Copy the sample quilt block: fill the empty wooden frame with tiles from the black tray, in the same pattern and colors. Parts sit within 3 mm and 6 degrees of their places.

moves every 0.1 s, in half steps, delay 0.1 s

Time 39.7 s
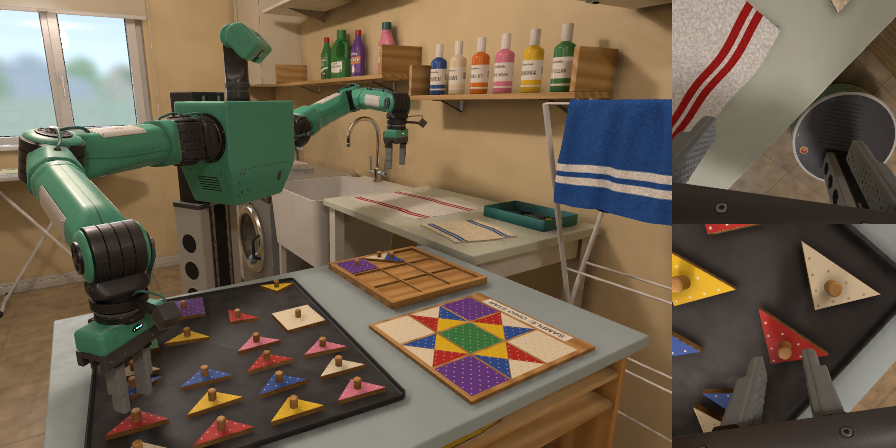C515 R428598387500600500466500406031e370523457 L552557656500600501451500413110e514497741

hold
R499514499
R499528499
R497528500
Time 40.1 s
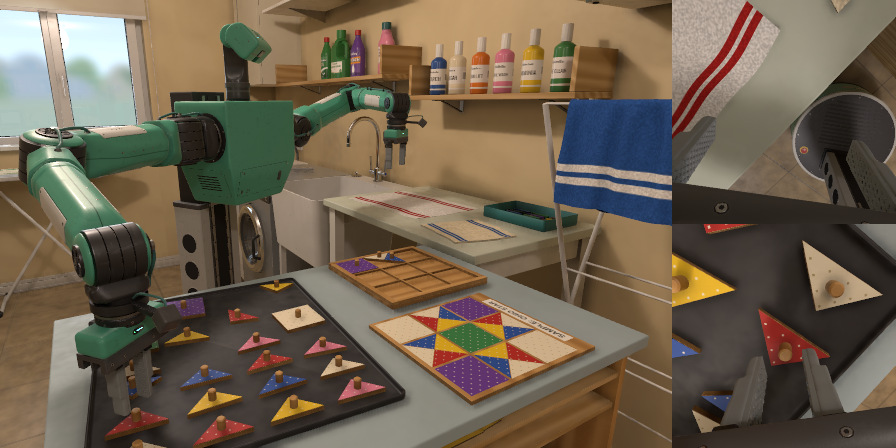C515 R428600387500600500466500406031e370524457 L552557656500600501451500413110e514496741

R499518501499500499469
R498508504
hold
hold
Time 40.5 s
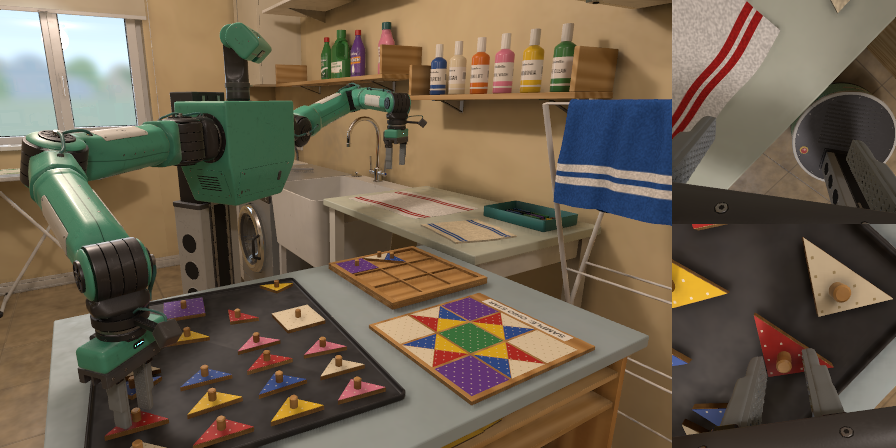C515 R428604387500600500466500406031e371525457 L552557656500600501451501413110e514497741

hold
hold
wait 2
R499494501
R500472500
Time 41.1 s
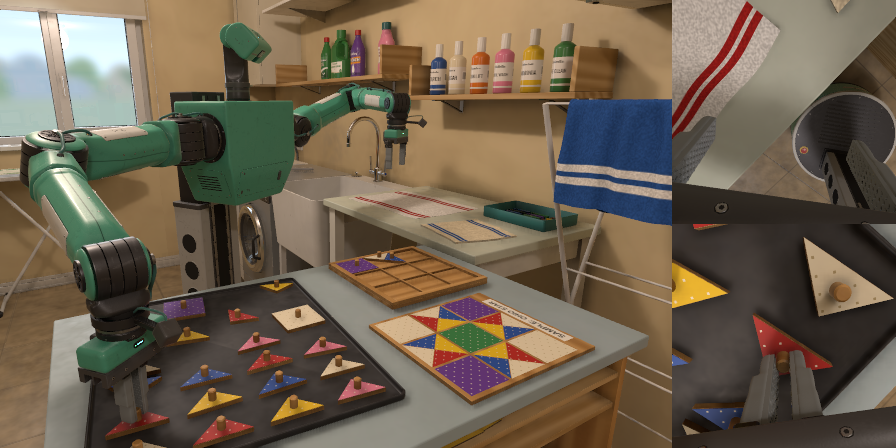C515 R428604387500600500466500406011e371525457 L552557656500600501451500413110e514496741

R501448504500502500500
R507440517500504500500
R516448534500508500500
R535460554500514500500
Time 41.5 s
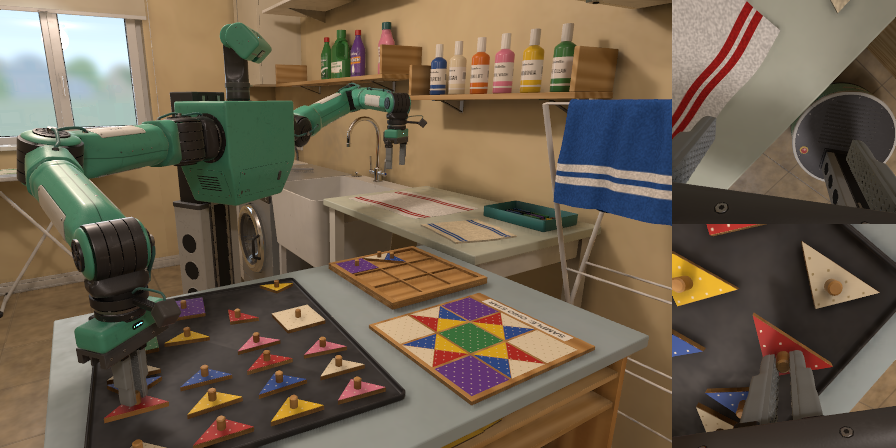C515 R429596388501600500464500407011e368523457 L552557656500600501451501413110e514496741

R548472575501520501500
R559484597501526501500
R567488609500530500500
R570492615500532500500
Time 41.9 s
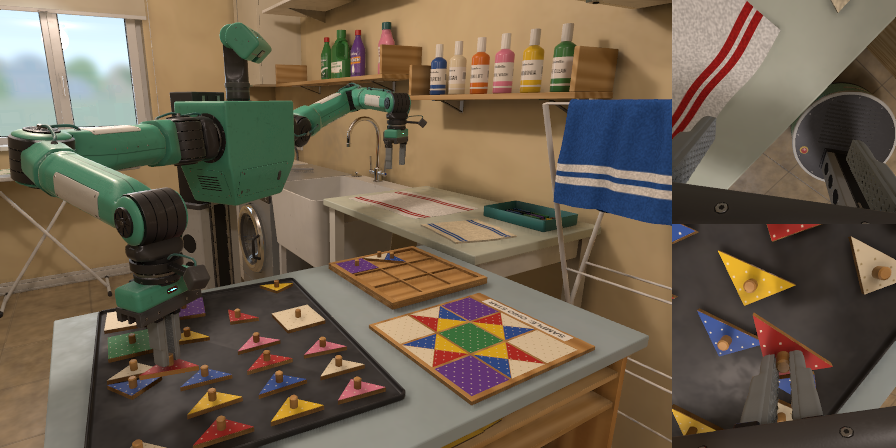C515 R438590402500600500452500412011e364523459 L552557656500600501451501413110e514496741

R571492616501532499500e514492495 Le500496497
R573494615501530499500e525488492
R573494615500530500500 Le501502501
R571496616501532501500
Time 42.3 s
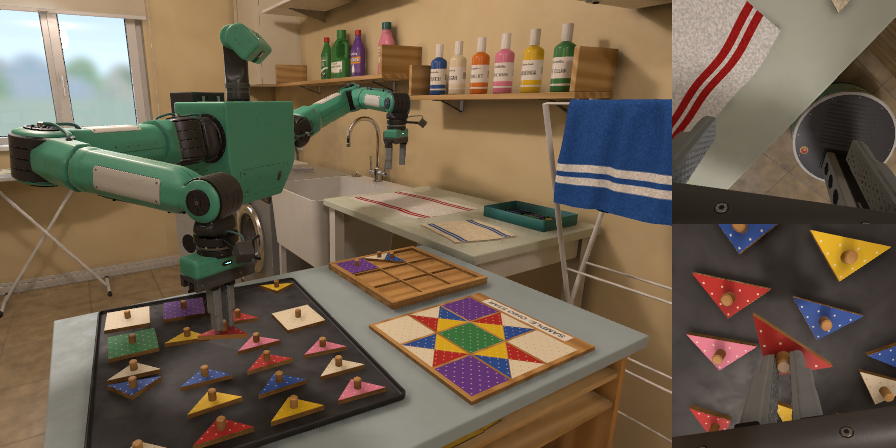C515 R453588426500600499433500425011e366521458 L552557656500600501451500413110e514496741

R571496616501532499500
R573496615501532499500
R571498613500532500500e573488486
R571498613500530500500e583482488
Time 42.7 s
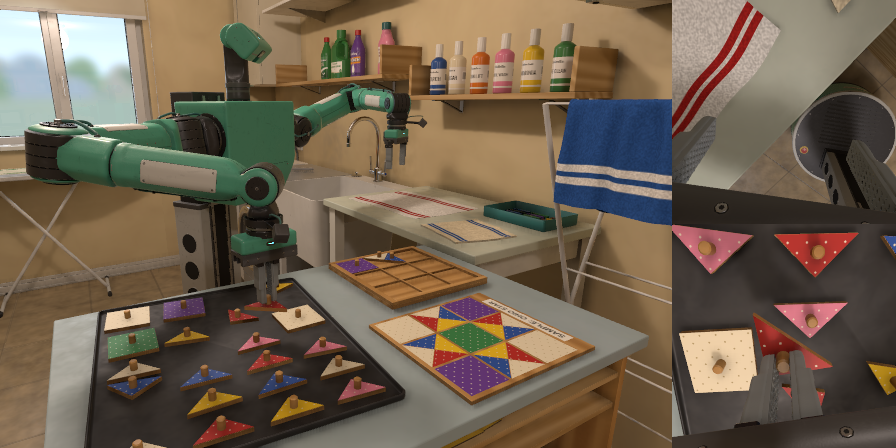C515 R468588450500600499418500442011e375520456 L552557656500600501451500413110e514497741

R571496613501530499500
R570498615501532499500
R570498615500532500500
R570500615500532500500
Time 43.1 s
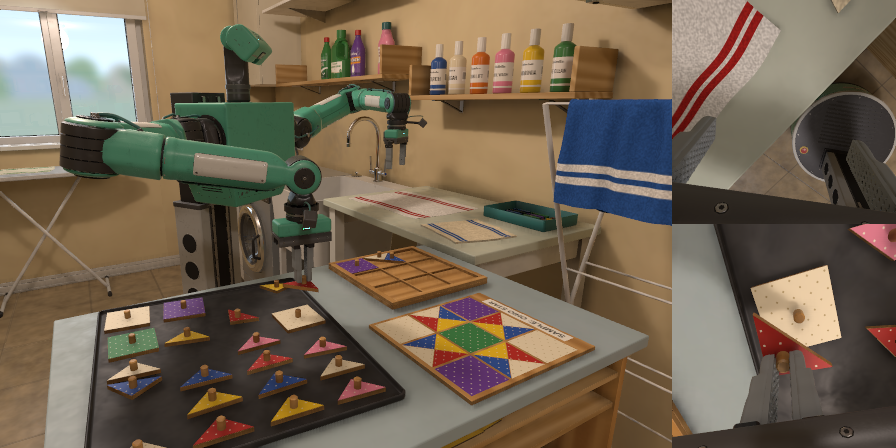C515 R483588473500600500408500462011e393517454 L552557656500600501451500413110e514498741

R571500613500532500500e613488509
R570502612501532499500
R570502612500530497500
R570504612499530499500
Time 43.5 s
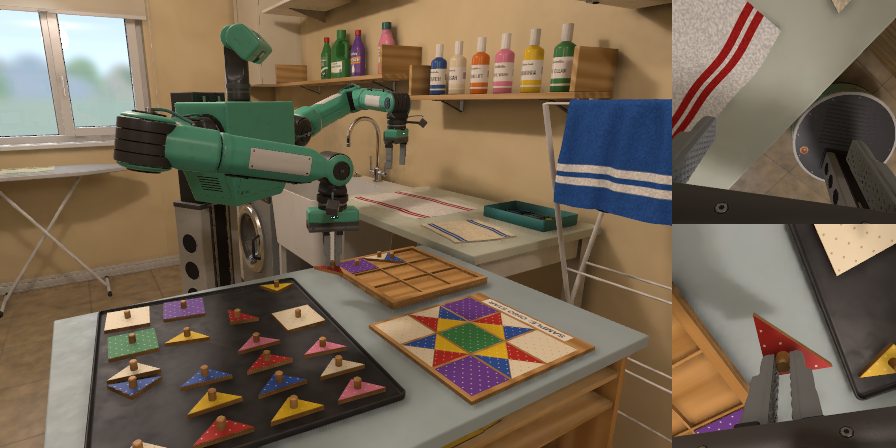C515 R498588497500600500401500484011e416516456 L552557656500600501451501413110e514497741

R570504612500532500500e621496543
R571504613501532499500
R569504610501530499500
R561508598500528500500
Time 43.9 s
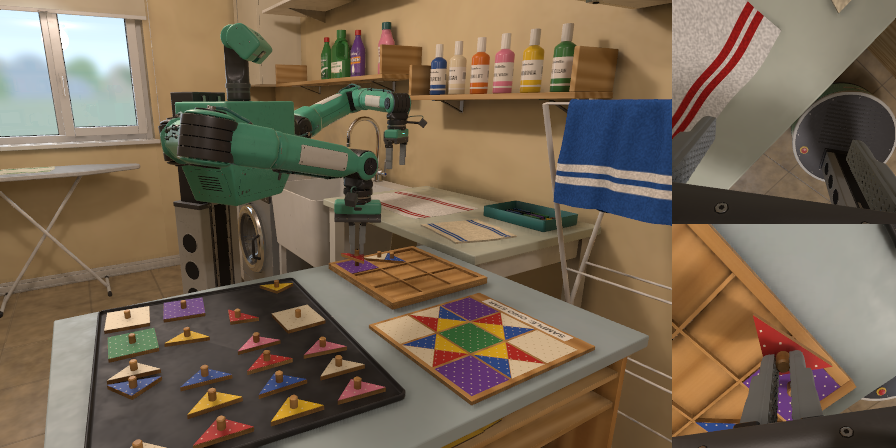C515 R513589521500600500400500507011e441515464 L552557656500600501451500413110e514497741

R552510582499524499500
R537514563500518497500
R524516543500512497500
R510516520501506499500
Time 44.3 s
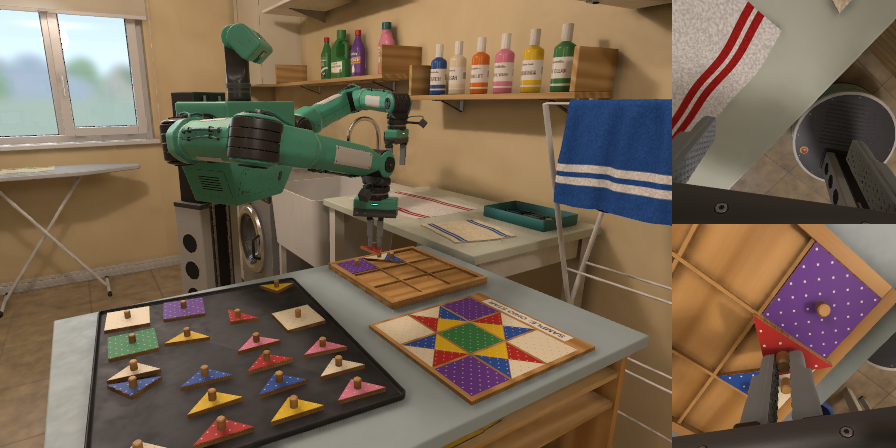C515 R525592539500600499403500524011e459518476 L552557656500600501451500413110e514497741

R502514506
hold
hold
hold
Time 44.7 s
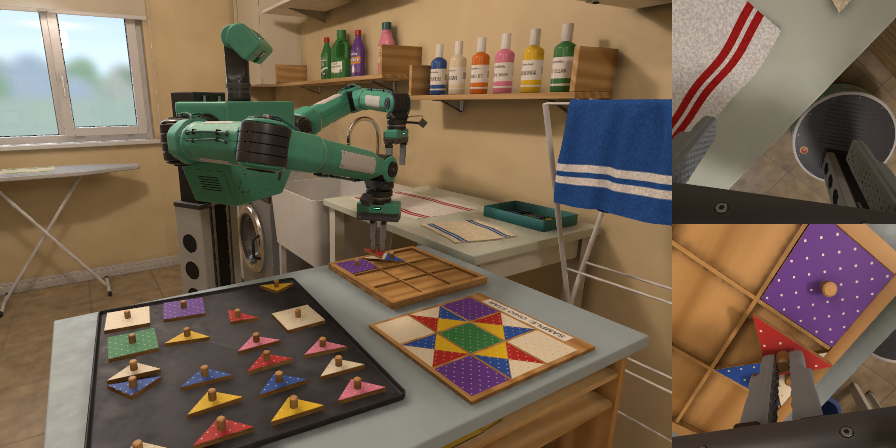C515 R526595542500600500404500526011e462520478 L552557656500600501451500413110e514497741

hold
hold
R496500496
hold
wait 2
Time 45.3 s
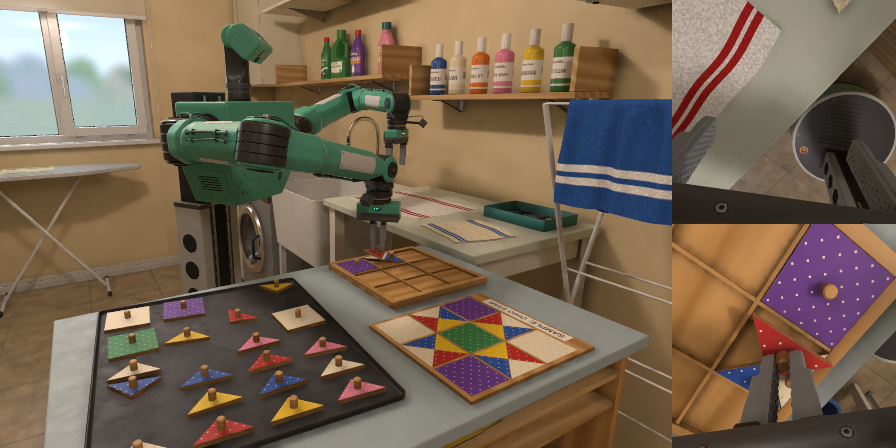C515 R526595541500600500404500526011e461520477 L552557656500600501451500413110e514497741

R497512500
R496526498500502500500
R496526498
R497516500
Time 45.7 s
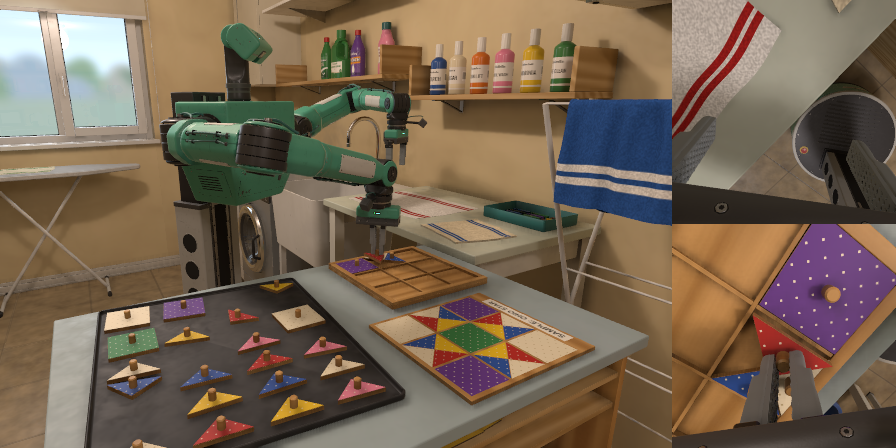C515 R526599541500600500404500527011e461521477 L552557656500600501451500413110e514497741

R499508501
R499504501
R499502501e505498503
R497504500e503496503 Le503496497
